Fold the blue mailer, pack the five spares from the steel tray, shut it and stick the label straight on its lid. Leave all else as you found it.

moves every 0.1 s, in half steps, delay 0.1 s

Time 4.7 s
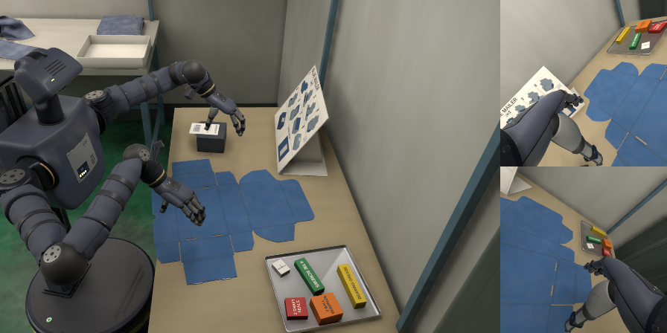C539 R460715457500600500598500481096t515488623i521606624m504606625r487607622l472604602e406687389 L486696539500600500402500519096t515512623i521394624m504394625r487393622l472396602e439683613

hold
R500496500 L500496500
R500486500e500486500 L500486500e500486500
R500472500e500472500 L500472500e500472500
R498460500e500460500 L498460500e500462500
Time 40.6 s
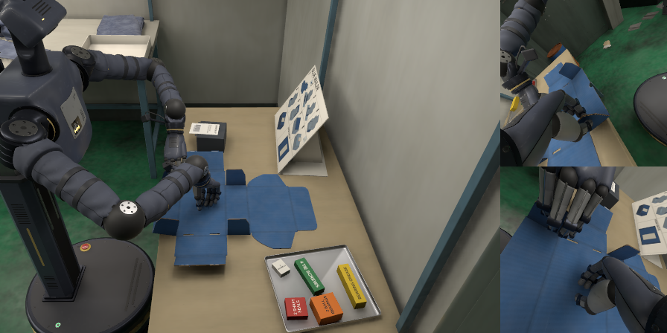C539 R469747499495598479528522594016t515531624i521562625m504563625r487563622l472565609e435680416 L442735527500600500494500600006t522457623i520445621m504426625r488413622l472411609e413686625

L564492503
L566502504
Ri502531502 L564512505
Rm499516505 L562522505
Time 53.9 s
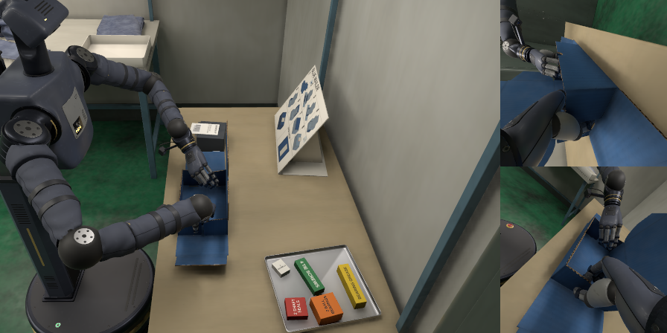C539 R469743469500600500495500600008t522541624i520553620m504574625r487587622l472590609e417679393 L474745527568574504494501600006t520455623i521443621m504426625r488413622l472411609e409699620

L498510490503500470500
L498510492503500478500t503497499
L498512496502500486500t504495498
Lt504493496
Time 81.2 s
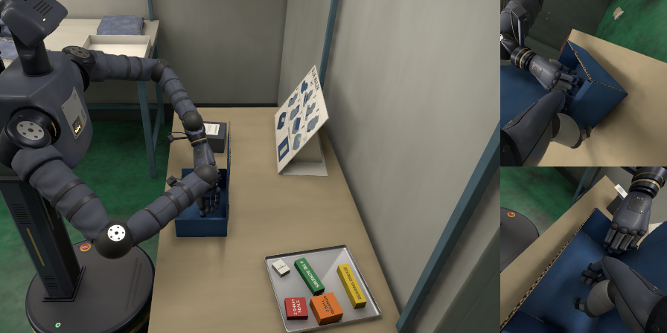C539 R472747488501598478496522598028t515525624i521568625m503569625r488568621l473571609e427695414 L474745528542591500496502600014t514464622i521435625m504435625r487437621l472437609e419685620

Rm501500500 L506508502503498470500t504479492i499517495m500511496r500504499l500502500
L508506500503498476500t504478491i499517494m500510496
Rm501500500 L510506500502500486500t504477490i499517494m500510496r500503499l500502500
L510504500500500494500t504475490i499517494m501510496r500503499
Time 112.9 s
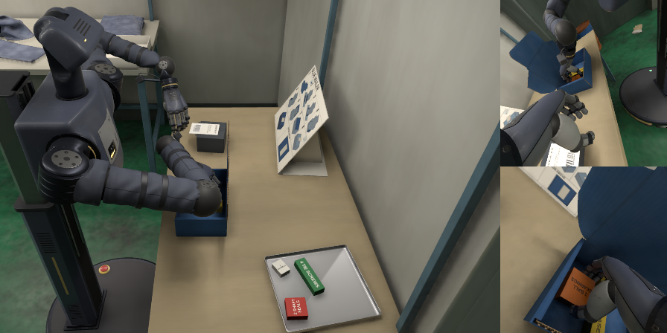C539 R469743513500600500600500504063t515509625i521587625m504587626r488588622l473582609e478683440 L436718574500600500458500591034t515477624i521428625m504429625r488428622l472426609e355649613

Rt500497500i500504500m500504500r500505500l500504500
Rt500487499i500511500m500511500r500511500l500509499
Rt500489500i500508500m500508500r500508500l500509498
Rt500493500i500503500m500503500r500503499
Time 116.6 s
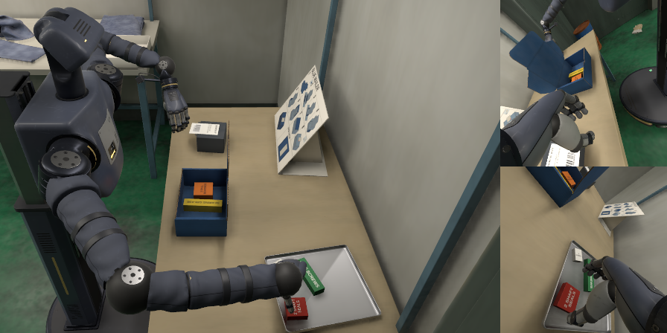C539 R537732404526597500499500600084t515497624i521596626m504597626r488597621l473597606e453671364 L436718574500600500458500591034t515477624i521428625m504429625r488428622l472426609e355649612

R506532494
hold
hold
hold
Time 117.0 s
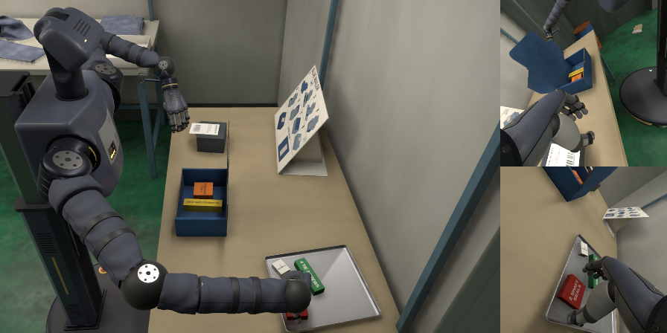C539 R540739403528596502494499600084t515497624i521596626m504597626r488597621l473597606e456675368 L436718574500600500458500591034t515477624i521428625m504429625r488428622l472426609e355649612

hold
R500516502500498500500t500503500i500498500m500498500r500497500l500498501
R500532504t500505500i500496500m500496500r500495500l500496502
R500536504500498500500t500505500i500496500r500495500
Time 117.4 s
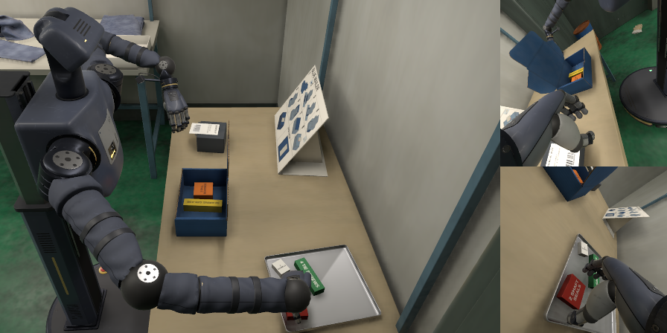C539 R540740403528596502494499600083t515498624i521596626m504596626r488596621l473597606e457675369 L436718574500600500458500591034t515477624i521428625m504429625r488428622l472426609e355649612

R500530502t500505500i500496500m500496500r500495500l500496502
R500518500t500505500i500496500m500496500r500495500l500496501
Rt500505500i500496500m500496500r500495500l500495501
Rt500504500i500496500m500495500r500495500l500496500
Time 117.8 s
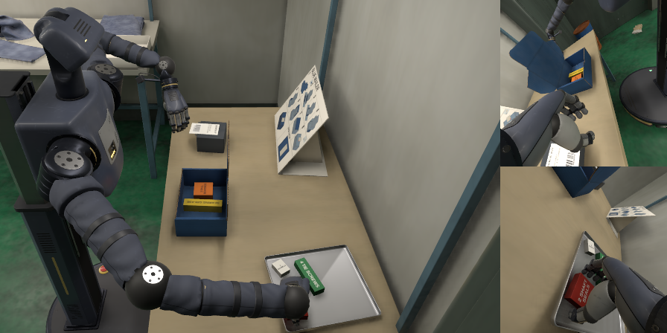C539 R540746403528596503493499600071t515505624i521590626m504591626r488589621l473590609e457679371 L436718574500600500458500591034t515477624i521428625m504429625r488428622l472426609e355649612

Rt500504500i500496500m500495500r500495500l499499499
Rt500504500i500495500m500495500r500495500l499501499
Rt500504500i500495500m500495500r500495500l499503498
Rt500504500i500495500m500495500r500495500l499503498
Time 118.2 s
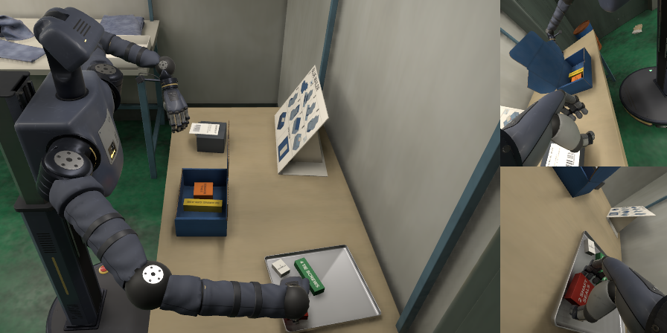C539 R540747403528596503493499600060t515510624i521585626m504585626r488583621l474583611e457679371 L436718574500600500458500591034t515477624i521428625m504429625r488428622l472426609e355649612

Rt500504500i500495500m500495500r500495500l499503498
Rt500499500i500495500m500494500r499500500l499508498
Ri499500500m500498500r500501500
Rt500513499i500496499m500498499r500499500
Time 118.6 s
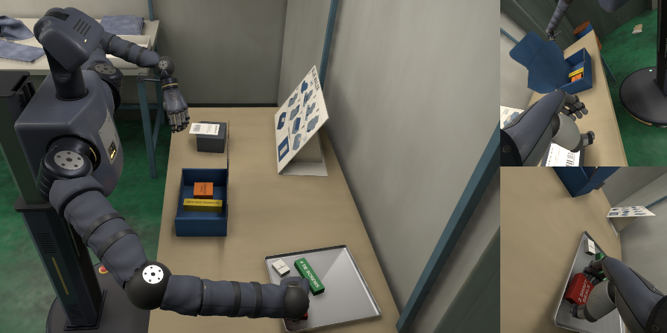C539 R540746403528596502493499600053t515511624i521580626m504579626r487578622l474584611e457679371 L436718574500600500458500591034t515477624i521428625m504429625r488428622l472426609e355649612

R500494500t502526496i500490498m500496498r500497500l500501500
R500470500500502500500t502534492i500484497m500492497r500496500
R498440502498506500500t502531493i499483498m500491498r500495499e487466477
R490412505498514500500t502532493i499481497m500488498e474448462
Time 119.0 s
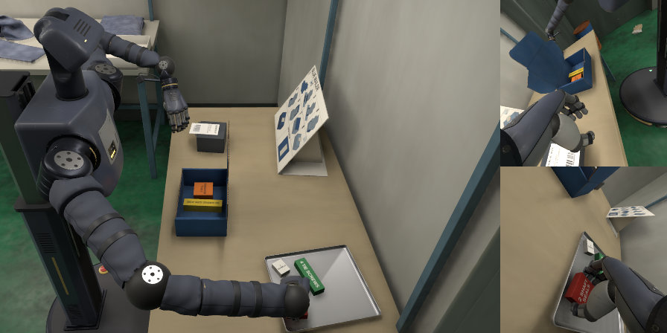C539 R540744403528596502494499600050t516514624i521580625m504580625r487579622l473589609e457678370 L436718574500600500458500591034t515477624i521428625m504429625r488428622l472426609e355649612

R477402515496522502500
R448434529488530501500
R421476543482536503500t501532492
R407494550480540505500
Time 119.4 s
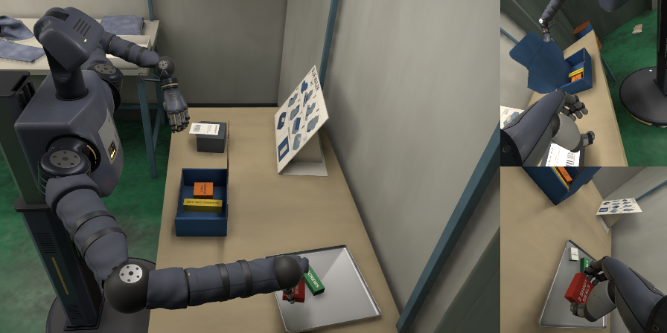C539 R535727406527596493509505599050t516514625i520579625m504579626r487578621l473589609e449667361 L436718574500600500458500591034t515477624i521428625m504429625r488428622l472426609e355649613

R401492548478542507500
R395490543477544509500
R391486543475546510500
R391484543475550512500
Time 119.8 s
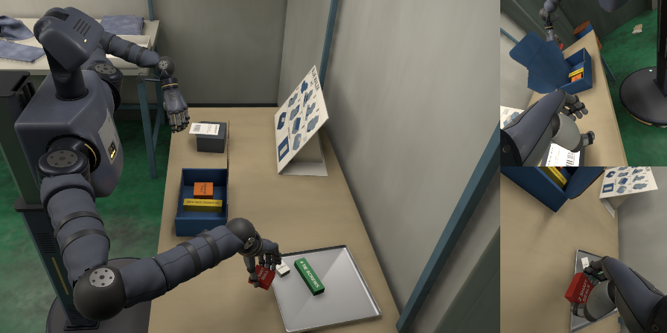C539 R513726415517594470538522590050t516514624i520579625m504579626r487577621l473589609e441662355 L436718574500600500458500591034t515477624i521428625m504429625r488428622l472426609e355649613

R393482545475550512500e533488518
R394480551479550515500e552490533
R396478559483552515500e567494546
R403480572487550513500e584496567
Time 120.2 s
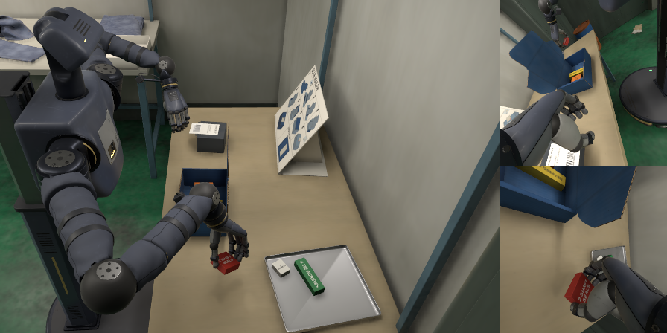C539 R490722424496588452563540566050t516514624i520579625m504579626r487577621l473589609e446660358 L436718574500600500458500591034t515477624i521428625m504429625r488428622l472426609e355649613

R414482585491548511500t500532492r501496500e595494586
R426484595496546506500e596500600
R439486606500542500500e593502618
R455490615502536494500e588486630
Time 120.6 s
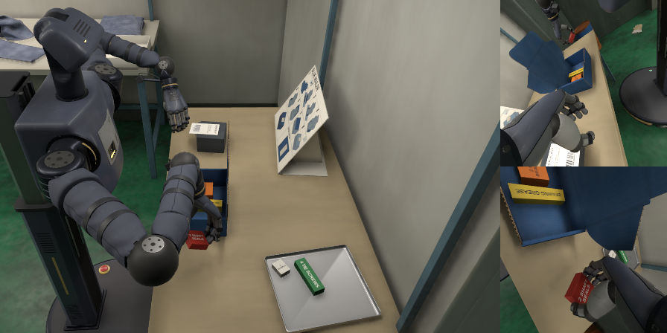C539 R470718441473584453580547538050t516514624i520579625m504579626r488577621l473589609e464659374 L436718574500600500458500591034t515477624i521428625m504429625r488428622l472426609e355649612

R470494620505530490500e573456643
R482496623507526484500e557450648 Le500498500
R492500624507524478500e541452649
R500502624508520474500e524470652
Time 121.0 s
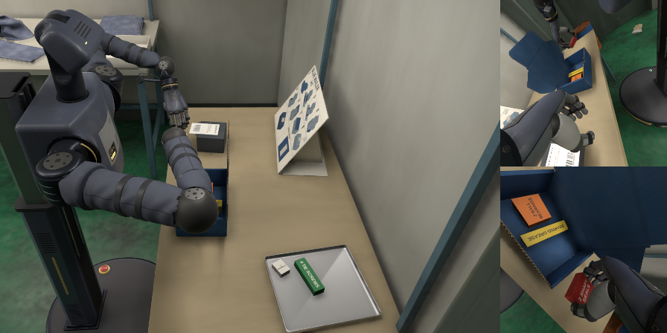C539 R463716466470587462590540520050t515514624i521579625m504579626r488577622l473589609e480652403 L436718574500600500458500591034t515477624i521428625m504429625r488428622l472426609e355650612

R508506623508516472500e511492641
R514506623508512472500e497498634
R518510621506510470500e490530626
R521518616504508470500e485570613
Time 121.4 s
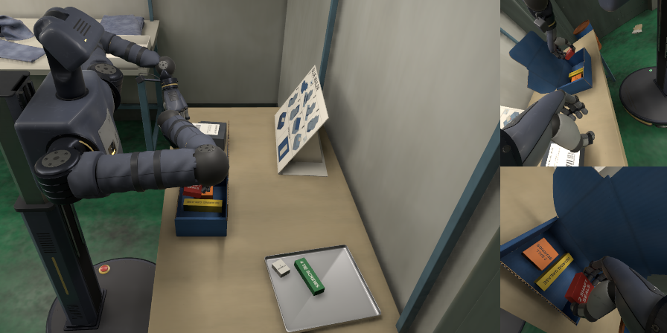C539 R465717493483594469597521510050t515514624i521579625m504579626r488577622l473589609e482648434 L436718574500600500458500591034t515477624i521428625m504429625r488428622l472426609e355649613

R520536601504506472500e476596595
R515556575503504478500e474606564
R508574537e476612525
R502578506502502496500t499532492e480604497
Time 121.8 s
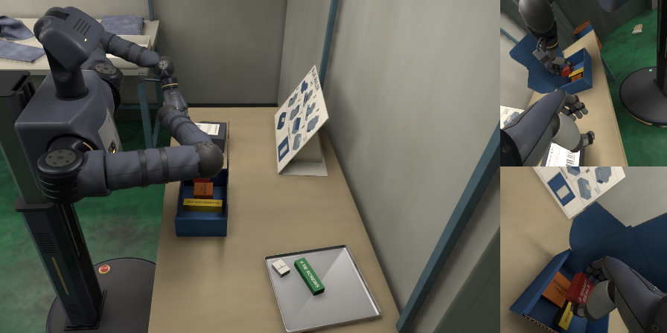C539 R469725515500596472600501505050t515514624i521579625m504579626r488577622l473589609e478666455 L436718574500600500458500591034t515477624i521428625m504429625r488428622l472426609e355648613

R500562496e483582487
R500540496e489550489
Re494524494
R500504498
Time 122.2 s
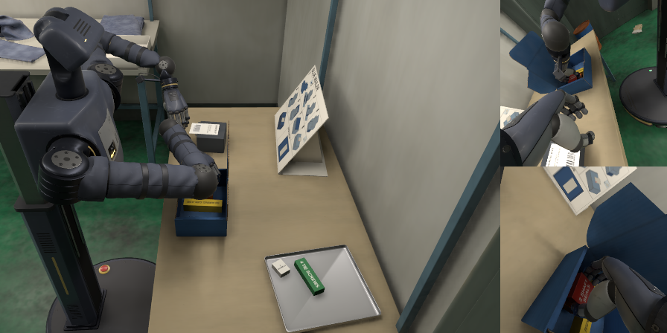C539 R470738516501596473600500504050t514514624i521579625m504579626r488578622l473589609e474683454 L436718574500600500458500591034t515477624i521428625m504429625r488428622l472426609e355649612

hold
hold
Rt500518497i500490499m500494499r500498500
Rt500502500i500499500m500499500r500499500e496512498
Rt500499500i500501500m500501500r500501500l500501500
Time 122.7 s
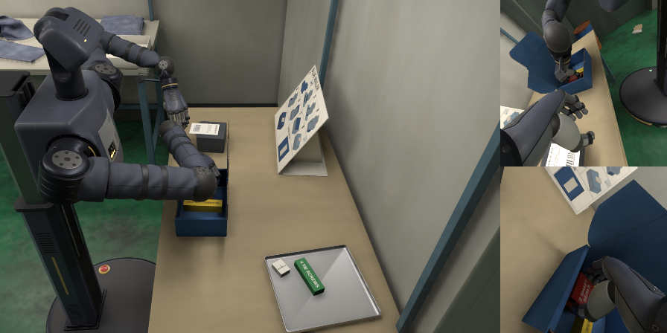C539 R470738516501596473600500504050t514514624i521579625m504579626r488578622l473589609e474684454 L436718574500600500458500591034t515477624i521428625m504429625r488428622l472426609e355649612

Rt500498500i500503500m500503500r500503500l500503499
Rt500498500i500504500m500504500r500504500l500504499
Rt500493500i500507500m500506500r500508500l500506498
Rt500495500i500504500m500504500r500506500l500504499
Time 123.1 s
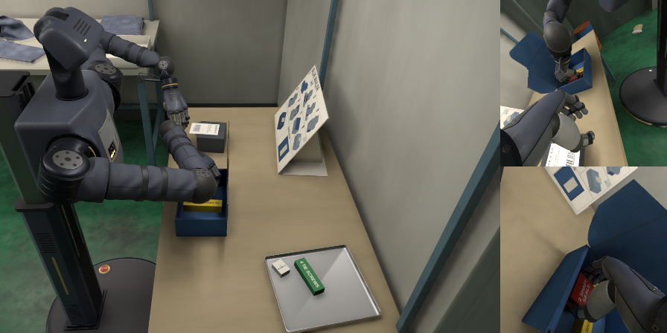C539 R470738516501596473600500504056t514511624i521582625m504582626r487581622l473591608e473685454 L436718574500600500458500591034t515477624i521428625m504429625r488428622l472426609e355649612

Rt501498500i500501500m500502499l500501500
R500490500l500497501
R500472500l500496502e508476503
R498446496t500501500l500495501e518442503
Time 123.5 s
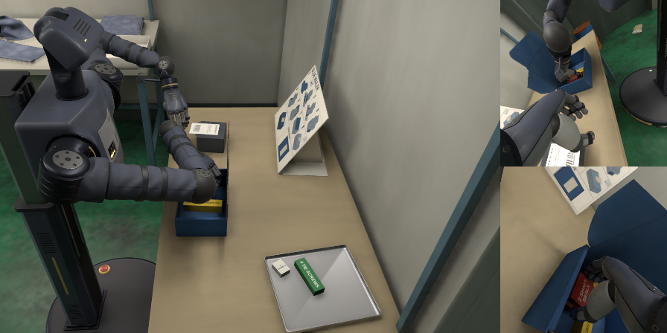C539 R470737516501596473600500504064t515507624i521586625m504586625r487586622l473593608e474685454 L436718574500600500458500591034t515477624i521428625m504429625r488428622l472426609e355649612

R497418488500498502500e526408498
R494412464499498510500e530408472
R491430425499498520500l500501500e530428434
R487450395498496526500l500501500e530426400
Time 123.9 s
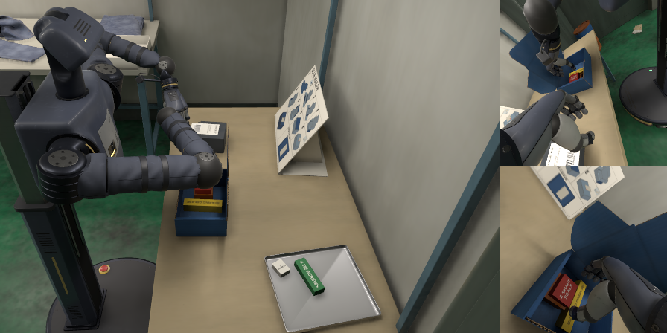C539 R469723513499596473600502505064t515507624i521586625m504586625r487586622l474585610e478669452 L436718574500600500458500591034t515477624i521428625m504429625r488428622l472426609e355649613

R485462383500496528500l499502499e524404383 Le498498500
R486466381500496530500l499503499e508388372
R486466381498494530500l499502499e493410365
R490466381498492528500l500501499e481454355
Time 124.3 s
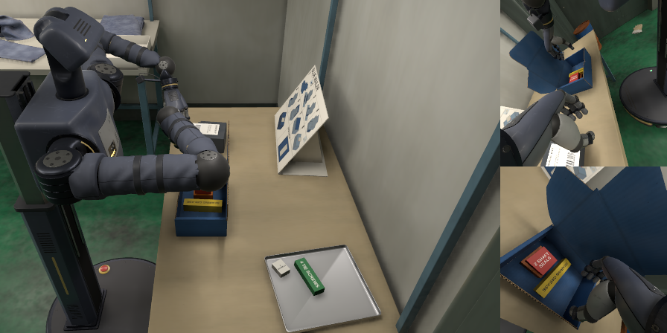C539 R465714490482594473597521508063t515508624i521586625m504586625r487587622l473585610e483650428 L436718574500600500458500591034t515477624i521428625m504429625r488428622l472426609e355648613

R498470378498492526500e468482350
R504474376498490524500l500501500
R512478379499486520500
R522482381499484516500
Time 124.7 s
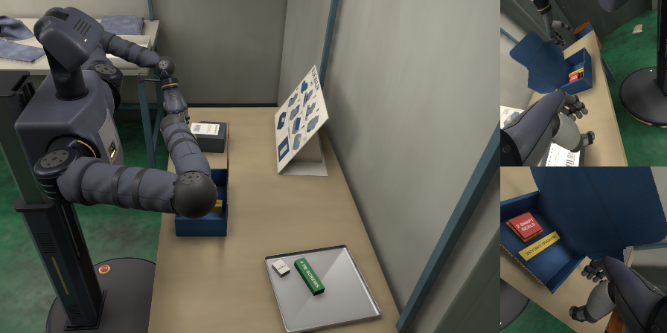C539 R464707464467590470591538514063t515508624i521586625m504586625r487587622l474582611e476644396 L436718574500600500458500591034t515477624i521428625m504429625r488428622l472426609e355648612

R535486386501482512500l499503499
R553492395506480504500
R572504408508476497500
R589514426513476489500l500501500
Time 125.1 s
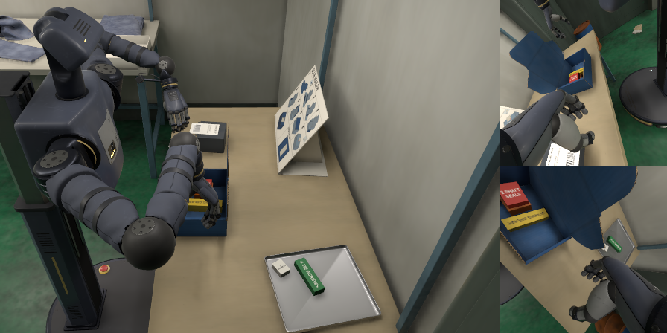C539 R471704440464587468585545526063t515508624i521586625m504586625r487587622l473584611e458648368 L436718574500600500458500591034t515477624i521428625m504429625r488428622l472426609e355648612

R604524449517478483500
R610532469519482479500
R613536485520486475500l499503499
R612538497522490475500
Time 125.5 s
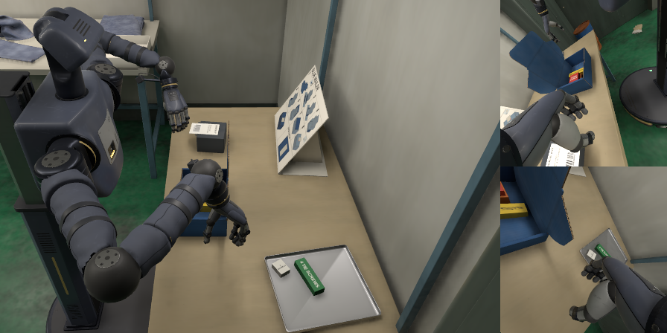C539 R493709428477594474584532544063t515508624i521586625m504586625r487587622l473584611e446654358 L436718574500600500458500591034t515477624i521428625m504429625r488428622l472426609e355648612

R612542507521492477500
R614542511519496477500l500501499e527524520
R613542515519500479500e533522524
R613542515517502483500l500501499e540524533
